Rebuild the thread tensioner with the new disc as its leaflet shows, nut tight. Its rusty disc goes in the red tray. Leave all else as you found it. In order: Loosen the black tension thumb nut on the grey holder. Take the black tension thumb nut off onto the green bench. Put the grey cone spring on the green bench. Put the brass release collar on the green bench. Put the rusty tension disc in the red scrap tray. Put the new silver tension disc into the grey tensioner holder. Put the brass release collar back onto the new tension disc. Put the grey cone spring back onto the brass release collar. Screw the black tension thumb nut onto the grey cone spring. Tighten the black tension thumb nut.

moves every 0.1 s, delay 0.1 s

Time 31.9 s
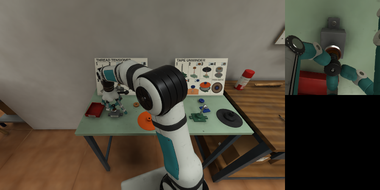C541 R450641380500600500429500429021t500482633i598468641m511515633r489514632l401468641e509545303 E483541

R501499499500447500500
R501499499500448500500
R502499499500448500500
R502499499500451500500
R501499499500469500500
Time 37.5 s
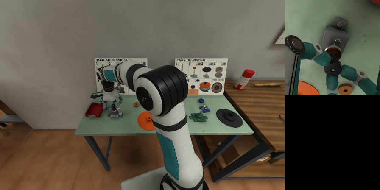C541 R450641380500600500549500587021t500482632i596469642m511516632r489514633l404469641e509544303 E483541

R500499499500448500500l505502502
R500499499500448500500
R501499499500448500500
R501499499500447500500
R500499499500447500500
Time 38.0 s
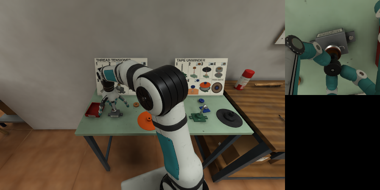C541 R450641380500600500454500589021t500482632i590471645m510515632r488514633l411471645e509544303 E483541

R500499498500448499500i499500501m498496498r504498497
R501499498500448499500
R501499498500447500500
R501499498500447500500
R501499498500448500500
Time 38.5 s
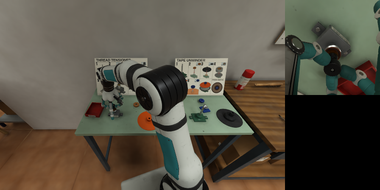C541 R450641380500600500400500510020t500482632i590471645m510515632r489514632l411471645e509545303 E483541

R501499499500448500500
R501499499500448500500
R501499498500448500500
R501499499500447500500
R501499499500447500500
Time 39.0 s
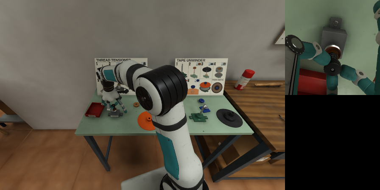C541 R450641380500600500437500423020t500481632i589471645m510515632r489514632l411471645e509545303 E483541

R502499499500448500500
R502499499500448500500
R501499499500451500500
R501499499500469501500m499497498r504499499
R501499499500489501500
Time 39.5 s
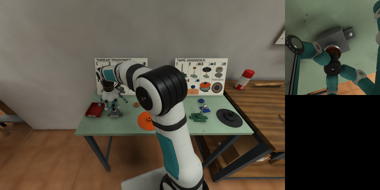C541 R450641380501600500528500404020t500481632i589471645m511515633r489514632l411471645e509545303 E483541

Ri500500499r502499499l499500500
Rt500503499i503499498r502499499l497499499
Rt500502499m499498498r501500499
R502500500500501500500t500501500i501500500m499499500r501500500l501500500
R502500500500502500500t500500499i498501501m500501500r500501500
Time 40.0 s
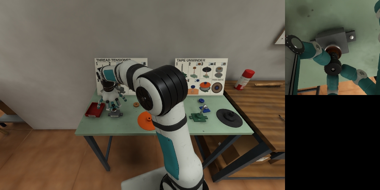C541 R450641380500600500537500407021t500481632i591470644m511515633r490515633l409471644e509545303 E483541

R502499499500502500500t500499500
R501499499500505500500t500499500m501501500r500501500
R501499499500523500500t500499500m501501500r499501500
R501499499500542500500t500497500i501499500m502503500r498503500l499500500
R502499499500551500500t500496500
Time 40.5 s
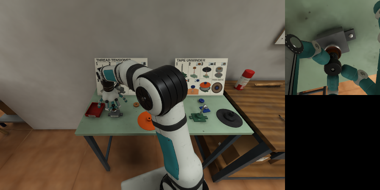C541 R450641380500600500521500402024t500480632i589471645m512516633r489516633l411471644e509545303 E483541

R501498500501553500500i504499498r498503500l496499498
R501498500501553500500t500499500i512496493l488496493
R501499499500552500500i513496492r499501500l484495490
R501499499500552501500i513496491l485495490
R501499500500553501500i511497491l489496492
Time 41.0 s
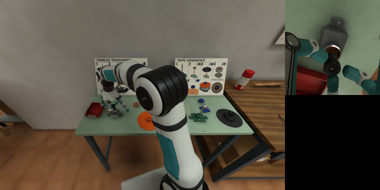C541 R450641380500600500431500427031t500476632i600467640m514519633r487519633l400468639e509544303 E483541

R501499500500553500500i509497493l493498494
R501499499500553500500i506498495l496499497
R501499499500552500500i503499497l498499498
R502499499500552500500
R501499500500552500500
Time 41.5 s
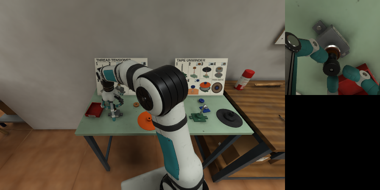C541 R450641380500600500402500518031t500476632i612464630m514519633r487519633l388464630e509544303 E483541

R501499500500553501500
R501499499500553501500
R502499499500552500500
R501499499500552500500
R501499500500553501500
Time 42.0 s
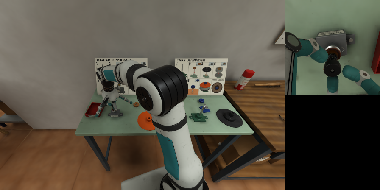C541 R450641380500600500461500592031t500476632i612464629m514519633r486519633l388463629e509544303 E483541

R501499500500553501500
R502499499500552500500
R501499499500552500500
R501498499500552500500
R501499499500553500500
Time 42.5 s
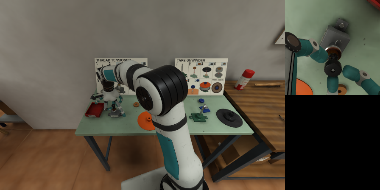C541 R450641380500600500556500583031t500476632i612464629m514519633r486519633l388463629e509545303 E483541

R501499499500553500500
R501499500500552500500
R501499500501552500500
R501499499501553500500
R501498499500549501500t500502500m499498500r501498500
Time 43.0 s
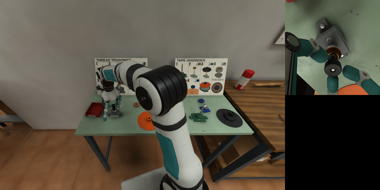C541 R450641380500600500600500499031t500476632i612464629m514519633r487519633l388463629e509545303 E483541

R502499499500529501500t500505500m497496500r503496500
Rm497496500r503496500
R501499499t500505500m497496500r503495500
R501499500500498500500t500499500m499498500r501498500
R501499500500497500500t500501498i499500501m499498498r501499498l501501501
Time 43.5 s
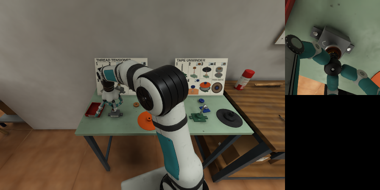C541 R450641380500600500589500455022t500481633i612464629m511516633r489515633l388463629e509544303 E483541

R501499499500494500500t500503497i496501503m498497497r501498497l505502505
R501499499500477500500t500503498i495502505r501499498l506502505
R501498500500458500500i494502505r501498499l506502505
R501498500500449500500i494502504l505502504
R501498499500448500500t500503499i494502505r502498499l506502505
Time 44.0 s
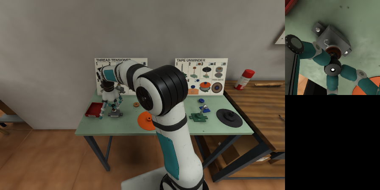C541 R450641380500600500599500488021t500481632i608465633m511515633r489515632l393465635e509545303 E483541

R501499499500448500500i494502504m498496498r503498498l506502504
R501499499500447500500i494502504l506502504
R501499499500447500500i494502504m498496497
R500499499500448500500i494502504r502497498l505502503
R500499499500448500500i494502504m498495497l506502503
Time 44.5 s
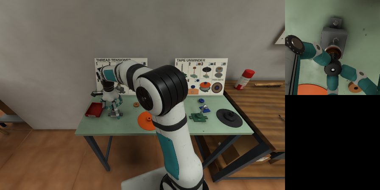C541 R450641380500600500557500582021t500482632i598468640m510516633r489515632l401468640e509545303 E483541

R501499499500447500500i493502504
R501498499500447500500l505501502
R501499499500448500500i496501502r503498498l505501502
R501499499500448500500
R501499499500448500500
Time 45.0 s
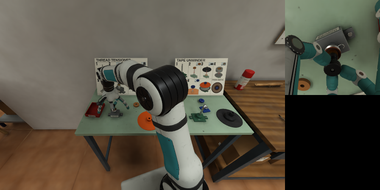C541 R450641380500600500472500596020t500482632i591470645m510515633r489515632l409470644e509544303 E483541

R501499499500447500500
R501499498500447500500
R501499498500448500500
R501499499500448500500
R501499499500448500500
